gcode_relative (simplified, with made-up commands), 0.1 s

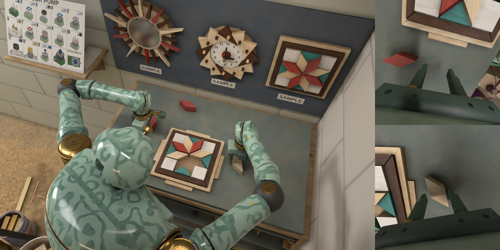R 576 -90 69, 0 0 -100, 65 -76 0, 51. L 378 278 112, 0 0 -100, -90 -44 0, 47. Base. Camera -41 -374 1136, 45 42 -79, 70 -72 1

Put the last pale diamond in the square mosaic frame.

T1 G91 G1 X0.2 Y0.1 Z-2.9
